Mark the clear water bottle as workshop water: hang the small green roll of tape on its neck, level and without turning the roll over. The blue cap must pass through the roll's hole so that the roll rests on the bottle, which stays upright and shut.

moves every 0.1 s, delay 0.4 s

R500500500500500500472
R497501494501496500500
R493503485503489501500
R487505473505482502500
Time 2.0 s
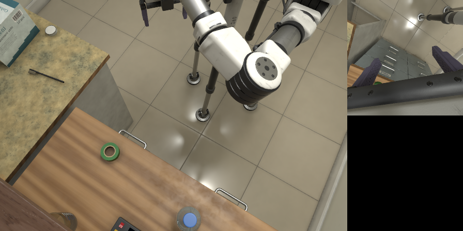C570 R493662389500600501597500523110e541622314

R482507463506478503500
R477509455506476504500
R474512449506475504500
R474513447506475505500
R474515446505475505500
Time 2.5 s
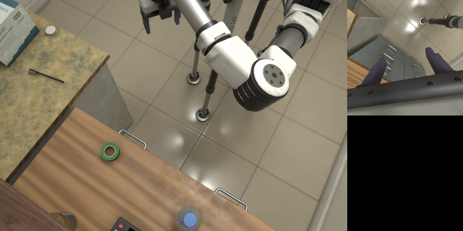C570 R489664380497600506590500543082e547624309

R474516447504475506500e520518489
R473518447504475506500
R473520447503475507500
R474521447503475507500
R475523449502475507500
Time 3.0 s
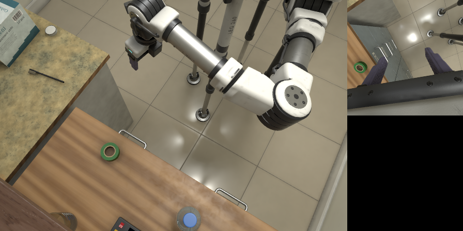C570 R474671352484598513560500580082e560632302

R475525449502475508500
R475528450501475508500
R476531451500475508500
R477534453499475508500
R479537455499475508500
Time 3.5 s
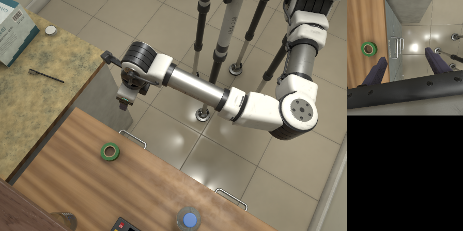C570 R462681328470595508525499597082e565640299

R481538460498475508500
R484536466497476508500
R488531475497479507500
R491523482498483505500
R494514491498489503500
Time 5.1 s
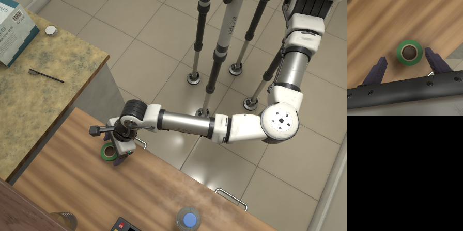C570 R445713297455587479457500590082e560658302

hold
hold
hold
hold
hold
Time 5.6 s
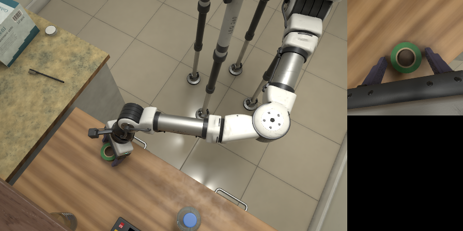C570 R443717297455587479457500590082e559659302

hold
R500500500499500500492
hold
R500500500500500500500
hold
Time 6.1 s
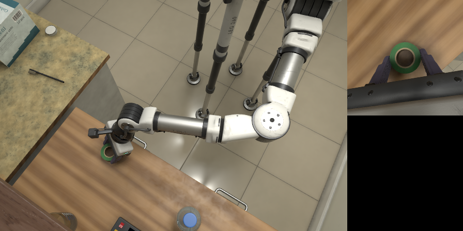C570 R443717297455587479457500590061e559659302

hold
R500495500500499500500
R501488499500497499500
R502477498501495499500
R504467496501493498500
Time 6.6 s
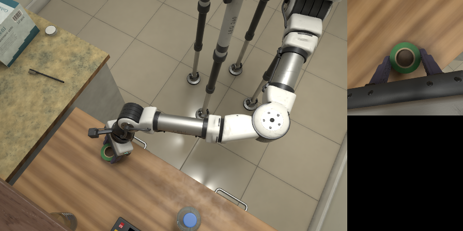C570 R443717297455587478457500590061e559659302

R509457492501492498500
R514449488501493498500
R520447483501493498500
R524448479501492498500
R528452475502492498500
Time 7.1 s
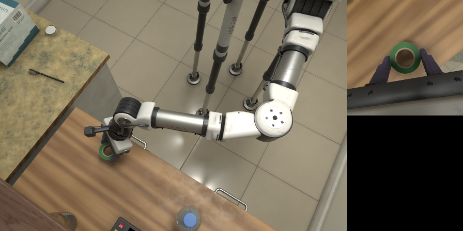C570 R445705296459588476449500586061e559652302

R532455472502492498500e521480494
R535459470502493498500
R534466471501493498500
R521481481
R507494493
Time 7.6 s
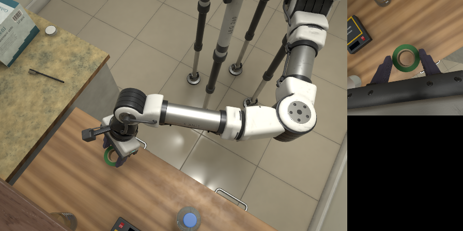C570 R459677284466590473437500578053e568639298

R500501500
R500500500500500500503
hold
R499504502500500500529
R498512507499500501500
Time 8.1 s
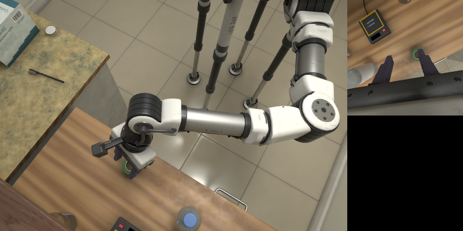C570 R466671277468590472434500575053e574635297

R497523511
R497534513498500502500
R497544513498500502500
R497550513498500502500
R498550512498500502500
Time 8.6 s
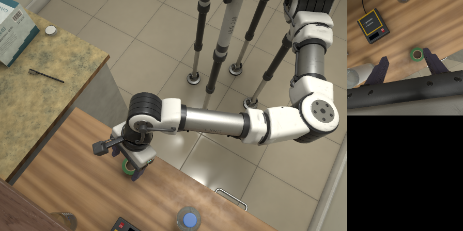C570 R466675280467590471434500575082e574637297

R498547511498501502500
R498539509499501502500
R498529507499500502500
R499517505
R500508503
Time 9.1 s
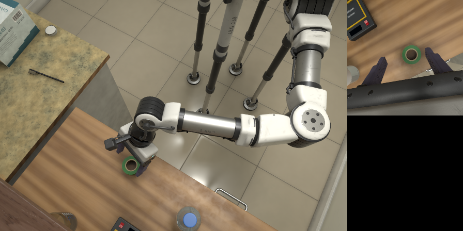C570 R464700286464587467434501575082e576649296

hold
hold
hold
R497514495
R494527492
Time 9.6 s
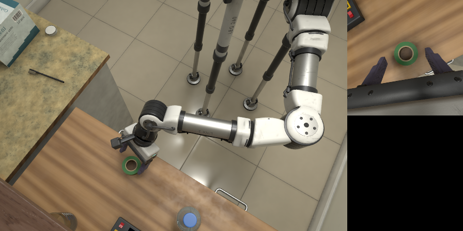C570 R464707288463587467434500575082e576654297

R495531493
R498521497
R500511499
hold
hold
R500499501500501500473
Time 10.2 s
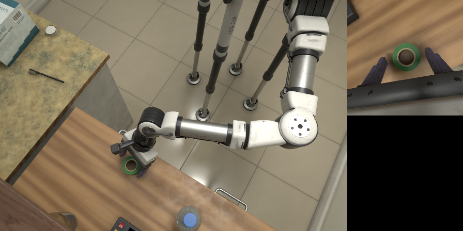C570 R462716285463587467433500575082e574658298

hold
hold
hold
hold
hold
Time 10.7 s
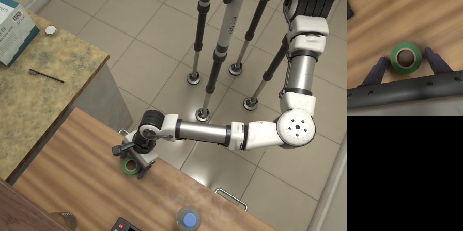C570 R462717285463587467434500575082e574659298

hold
hold
R500500500500500500493
R500500500500500500504
hold
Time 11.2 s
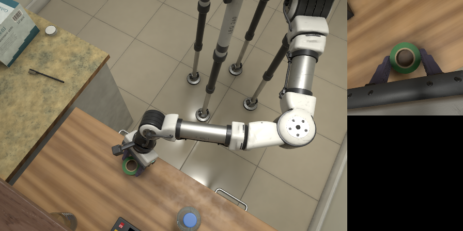C570 R462717285463587467434500575060e574659298

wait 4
R501494500
R501486500501499499500
R502473498
R503464497502500498500
R507454493502500498500
R511449490502500498500
R515447486502500498500
R518448483502500498500
R521451479502500498500
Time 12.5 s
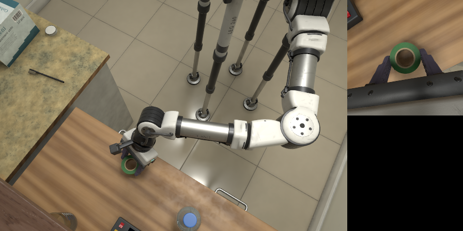C570 R463706285464588469434500575060e575652297

R524453477501500498500
R528457473501499498500
R530461471502499498500
R533467467502500498500
R536471465502500498500
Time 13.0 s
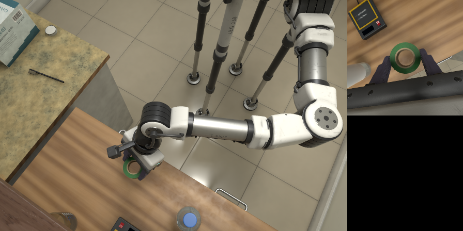C570 R473678275467590472434500575060e582639295

R539478464502500497500e519495500
R539483463e518497500
R537491465501500498500
R533496468501499498500
R525500476
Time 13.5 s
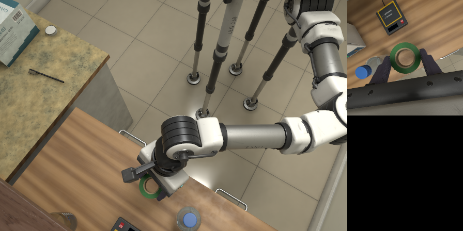C570 R488663261470592474434499575060e592632295

R518501483501500498500
R509501491
hold
hold
hold
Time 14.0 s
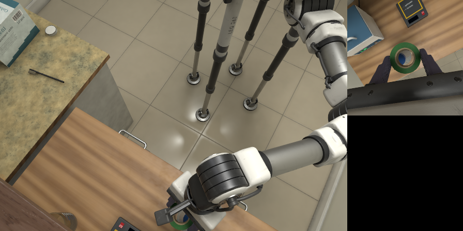C570 R505660245473593476434500575060e599631296

R500500500
R501501500
R502508500
R503515499
R503517499
R502514500
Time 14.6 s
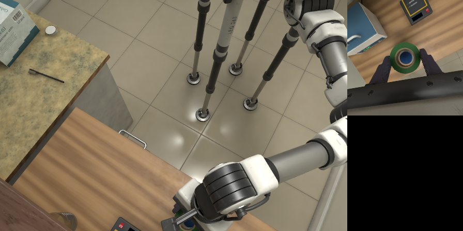C570 R506660244474594477434500575060e599631296

R501510501
R500506502
R501503502
R502501502500501501500
R502502501499504502500
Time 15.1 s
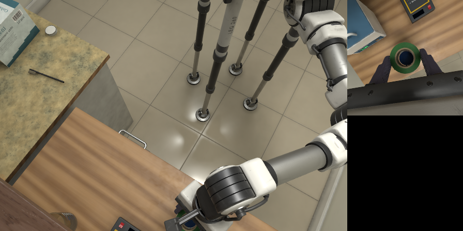C570 R507667244474594476434500575060e601635295

R501503501497508504500
R500505501495511507500
R500505501494511509500
R500503500496507507500
R500500500498503503500
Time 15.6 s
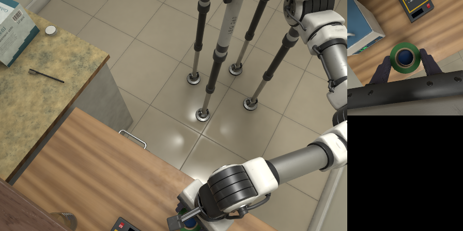C570 R507668245470592476438500578060e604637296

hold
hold
R500503500500500501500
R500506501499500502500
R500510501
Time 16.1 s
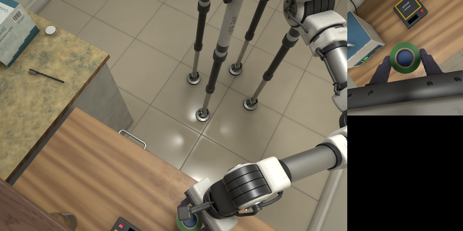C570 R507669245460588474446500584060e610642296

R500511500
R500510500
R500508500
hold
hold
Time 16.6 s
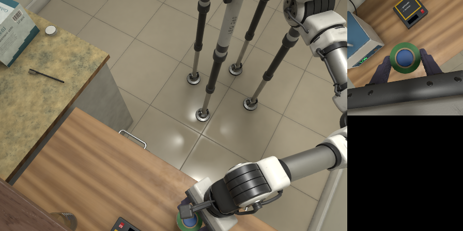C570 R507673245458587473446500584060e612644297

R500503500500500500521
hold
hold
hold
hold
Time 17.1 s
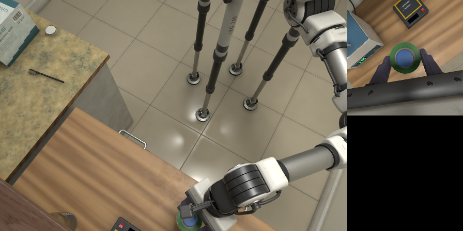C570 R507673245458586473446500584060e612645297

hold
R500493501
R501482502
R504467506
R509455513
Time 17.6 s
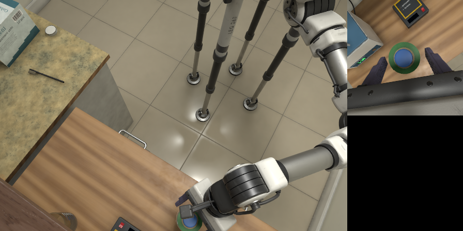C570 R507674245458587473446500584081e612645297

R514452520e512481504
R517458525e514482505
R514472521
R507486511
R502497503
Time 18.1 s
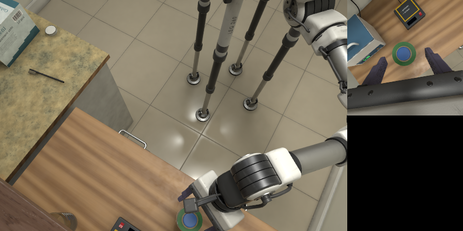C570 R511658250458586473446500584081e615637298

hold
hold
hold
hold
hold
